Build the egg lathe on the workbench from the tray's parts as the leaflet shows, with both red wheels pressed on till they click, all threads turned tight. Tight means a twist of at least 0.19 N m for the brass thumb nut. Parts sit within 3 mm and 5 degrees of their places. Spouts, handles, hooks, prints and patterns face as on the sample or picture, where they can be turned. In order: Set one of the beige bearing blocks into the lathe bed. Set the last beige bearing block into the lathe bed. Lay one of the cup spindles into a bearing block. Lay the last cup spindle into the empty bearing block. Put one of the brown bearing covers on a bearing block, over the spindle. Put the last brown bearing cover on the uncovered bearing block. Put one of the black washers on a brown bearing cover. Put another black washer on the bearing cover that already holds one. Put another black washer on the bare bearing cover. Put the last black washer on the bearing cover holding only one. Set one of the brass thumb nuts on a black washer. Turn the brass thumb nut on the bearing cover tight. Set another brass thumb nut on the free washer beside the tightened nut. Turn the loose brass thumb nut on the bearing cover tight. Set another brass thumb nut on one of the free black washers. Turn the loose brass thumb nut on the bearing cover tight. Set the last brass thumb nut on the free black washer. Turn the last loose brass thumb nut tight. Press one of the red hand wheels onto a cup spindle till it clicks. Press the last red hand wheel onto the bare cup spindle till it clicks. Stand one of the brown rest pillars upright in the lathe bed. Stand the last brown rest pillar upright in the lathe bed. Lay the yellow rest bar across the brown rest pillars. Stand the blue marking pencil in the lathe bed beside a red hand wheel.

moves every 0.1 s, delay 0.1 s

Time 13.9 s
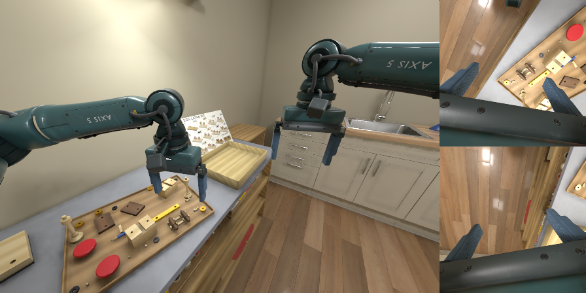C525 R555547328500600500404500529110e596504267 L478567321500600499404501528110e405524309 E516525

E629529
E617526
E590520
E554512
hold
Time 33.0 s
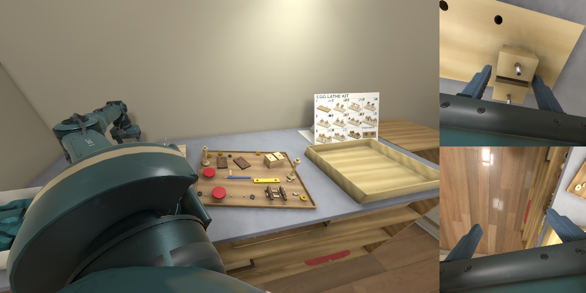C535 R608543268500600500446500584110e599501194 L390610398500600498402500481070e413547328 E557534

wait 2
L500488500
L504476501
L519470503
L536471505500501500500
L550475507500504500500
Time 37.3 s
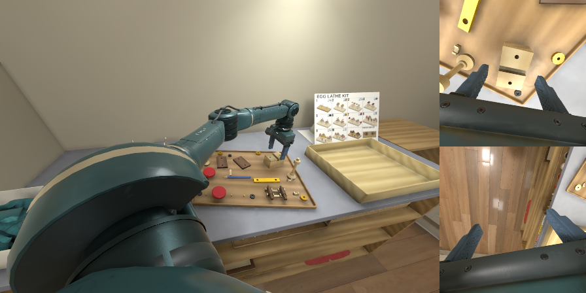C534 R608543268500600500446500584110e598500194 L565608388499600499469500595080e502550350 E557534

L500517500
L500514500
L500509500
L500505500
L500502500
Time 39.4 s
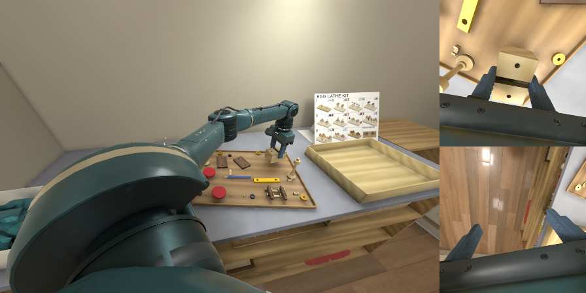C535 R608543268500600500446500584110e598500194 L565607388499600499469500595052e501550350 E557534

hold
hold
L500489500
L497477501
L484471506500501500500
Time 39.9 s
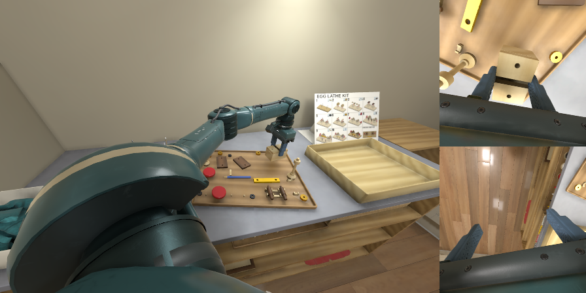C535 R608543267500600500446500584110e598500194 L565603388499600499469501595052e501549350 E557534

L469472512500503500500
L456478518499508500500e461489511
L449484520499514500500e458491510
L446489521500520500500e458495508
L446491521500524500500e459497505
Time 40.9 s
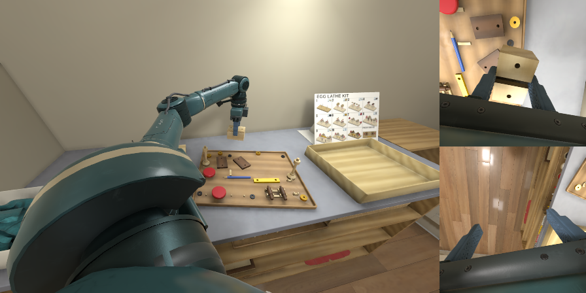C535 R608543268500600500446500584110e598501194 L515587407499600499531502595052e465543355 E557534

L444493511500526500500
L442493508500526500500
L442493505500526500500
L442493502500526500500
L443493500500526500500
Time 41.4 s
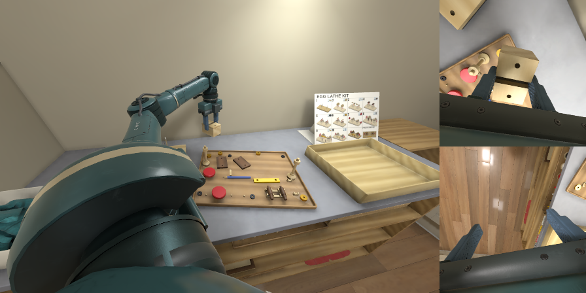C535 R608543268500600500446500584110e598501194 L485584411499600499571501570052e446542351 E557534

L442493498500527500500
L442494495500526500500
L442494494500524500500
L442495493500522501500e473502482
L441497493500516501500e475503482
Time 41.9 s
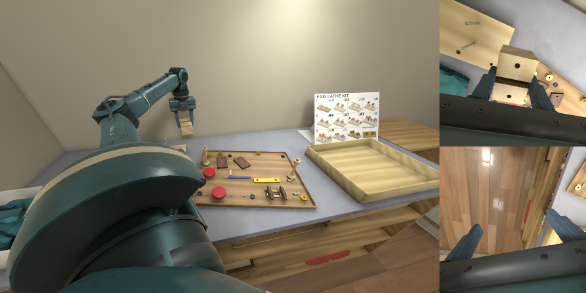C535 R608543268500600500446500584110e599500194 L454580409499600499595501531052e429541343 E557534

L443501493500509500500e478503483
L451509495500504500500e482503485
L464518496
L481522498
L494520499500500500500
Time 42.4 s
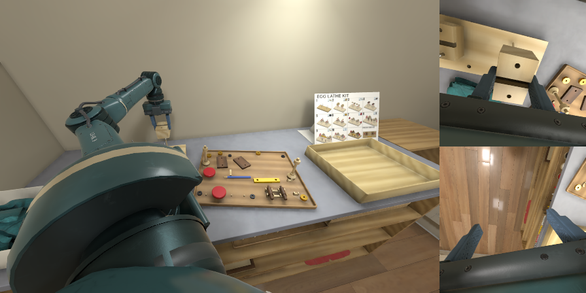C535 R608543268500600500446500584110e598500194 L429585406499600499598501519052e419543334 E557534

L500512500
L501504500
hold
hold
hold
L501501501498500501500
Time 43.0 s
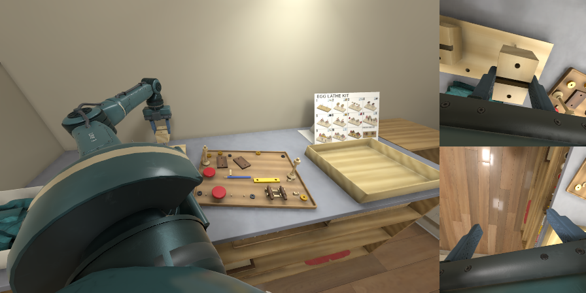C535 R608543268500600500446500584110e598500194 L429589406499600499598501519052e418543333 E557534

L501503501496500503500
L501504501496500503500
L501505501
L500505501
L501505501
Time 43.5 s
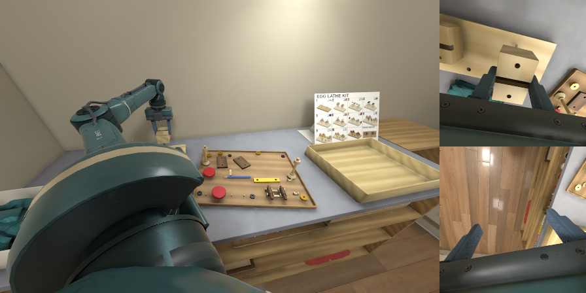C535 R608543268500600500446500584110e598500194 L429591406496600494598505519052e420543336 E557534

L501505501
L501505501
L501505501
L501505501
L500506501502500499500
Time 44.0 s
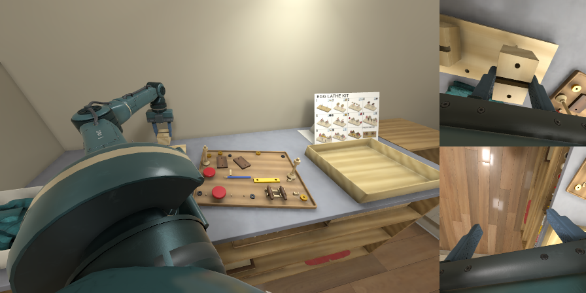C534 R608543268500600500446500584110e598500195 L429594406496600494598505519052e421543336 E557534

L500506500503500498500
L500505500503500498500
L500504499503500498500
L500504499503500498500
L500504499
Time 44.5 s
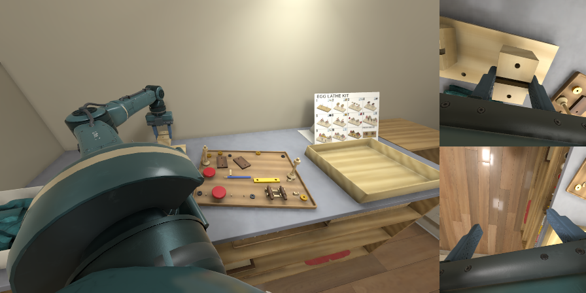C535 R608543268500600500446500584110e598500194 L429597406498600498598502519052e418543333 E557534

L500505500
L500505500
L500505500
L500505500
L500505500
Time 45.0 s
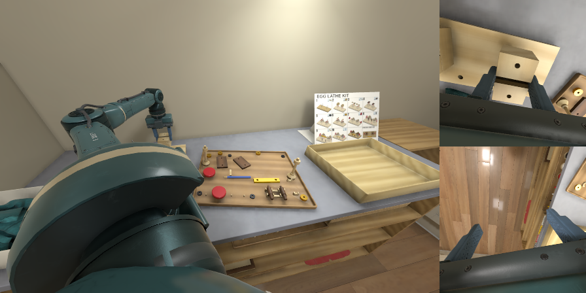C535 R608543268500600500446500584110e598500194 L429599406499600499598501519052e417543332 E557534

L500505500
L500505500
L500505500
L500505500
L500505500
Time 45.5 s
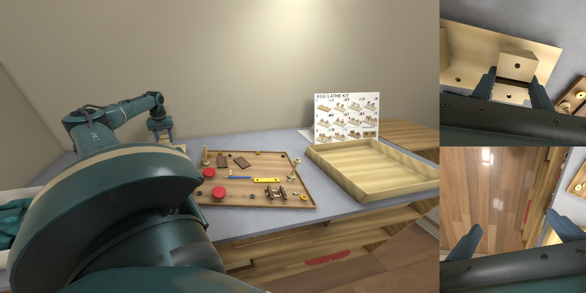C535 R608543268500600500446500584110e598500194 L429602406500600499598501519052e417544332 E557534

L500505500
L500504500
L500505500
L500505500
L500505500
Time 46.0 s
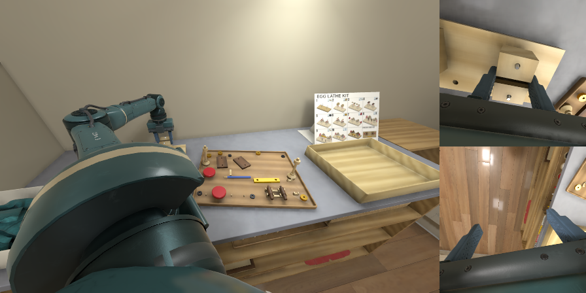C535 R608543268500600500446500584110e598500194 L429605406500600499598501519052e417544333 E557534

L500505500
L500505500
L500505500
L500505500
L500504500
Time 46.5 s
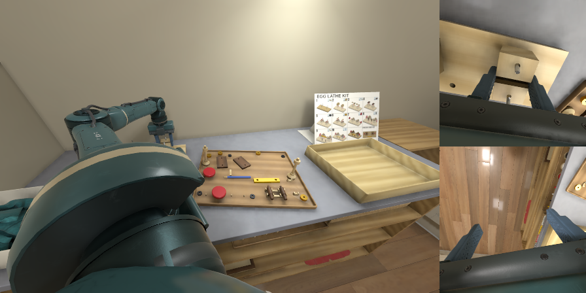C535 R608543268500600500446500584110e598500194 L429608406500600499598501519052e418544333 E557534

L500503500
hold
hold
L500500500500500500518
hold
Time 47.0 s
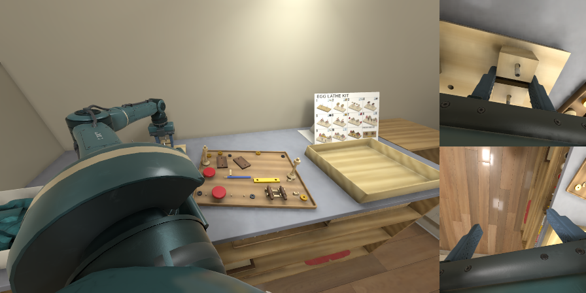C535 R608543268500600500446500584110e598500194 L429610406499600499598501519052e418544333 E557534

hold
hold
hold
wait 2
L500487500
L502475500
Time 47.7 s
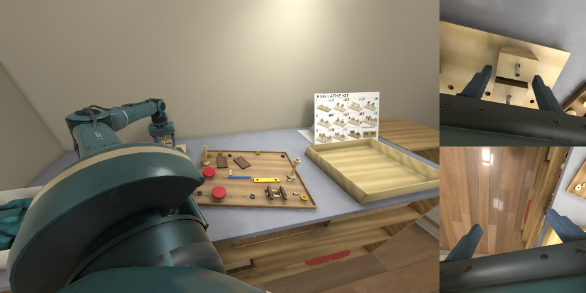C535 R608543268500600500446500584110e598500194 L429610406500600499598501519070e418544333 E557534

L513465499504499502500e495501494
L527462499509499504500
L539462499517497506500
L546466499523496508475
L551470497527496509500
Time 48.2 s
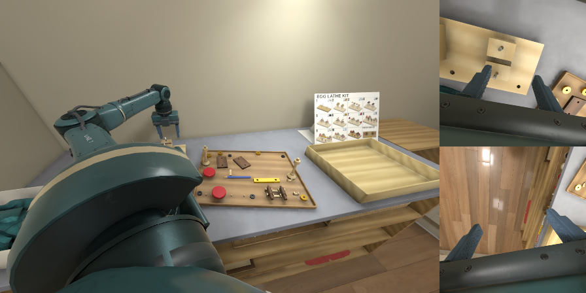C535 R608543268500600500446500584110e598500194 L439592406494599513598503521070e414544330 E557534

L553473493528496509500
L552479485528496508500e503499504
L550484477528497507500e507500509
L545492468527497507500e510499512
L541498461527497507500e516496518
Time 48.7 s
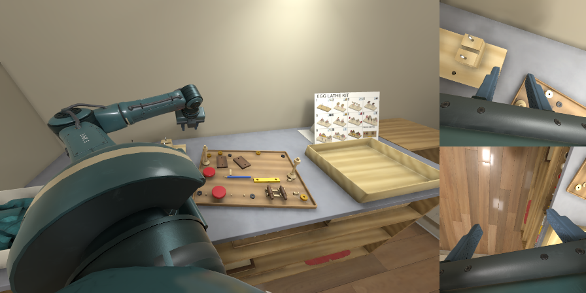C535 R608543267500600500446500584110e598500195 L466579400476578558595506531045e414542330 E557534

L536506456526498506500e526500525
L532511456523498505500
L524519466515499503500
L516526480507499502500
L505526498
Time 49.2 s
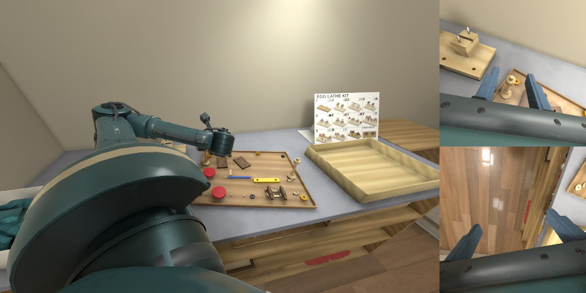C534 R608543268500600500446500584110e598500194 L484583379468544584594502535045e429543342 E557534

L498520509500500500500
L496511509
hold
hold
hold
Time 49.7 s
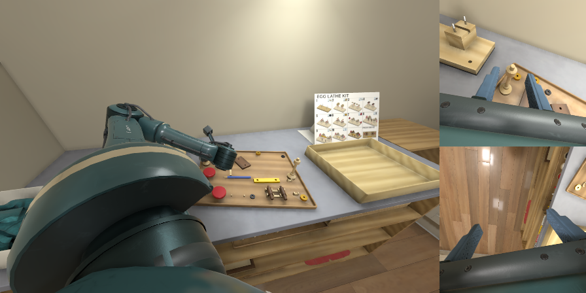C535 R608543268500600500446500584110e598500194 L484592380467542584593501536045e432544344 E557534

L498505505
L495510511
L494513515
L494513515
L495512514
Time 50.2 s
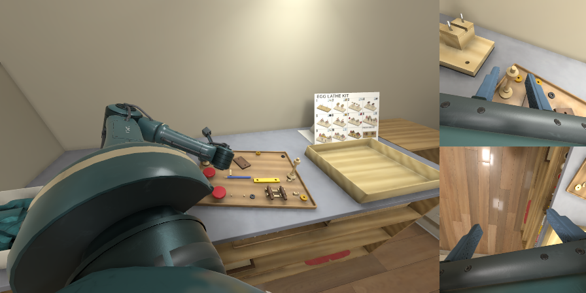C535 R608543268500600500446500584110e598500194 L482596385467542584593502536045e431544344 E557534

L496510512
L497506508
L498503504
hold
hold
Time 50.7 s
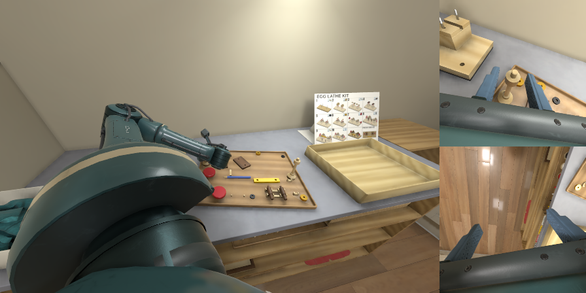C535 R608543268500600500446500584110e598500194 L480599389467542584593501536045e431544344 E557534

L500500500500500500460
L500500500500500500460
L500500500500500500460
L500500500500500500467
hold
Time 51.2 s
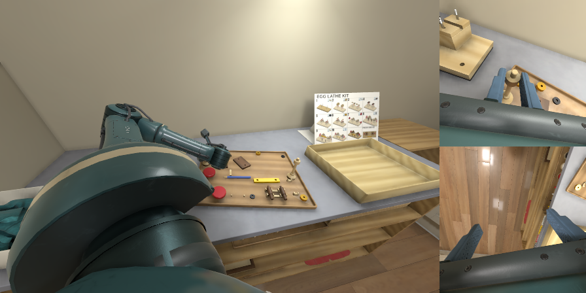C535 R608543268500600500446500584110e598500194 L480599389467542584593501536023e431544344 E557534

hold
hold
L500496500
L500491500
L500485500
L501480500
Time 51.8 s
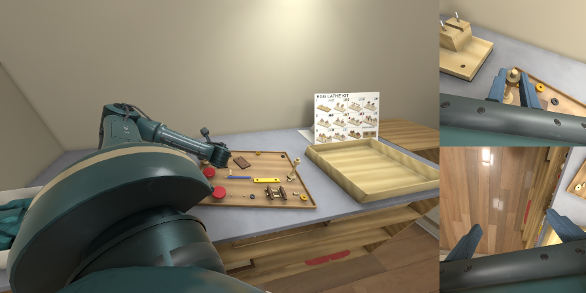C535 R608543268500600500446500584110e598500194 L480597389467542584593501536022e430544343 E557534

L500480500
L500483500
L500490500
hold
hold
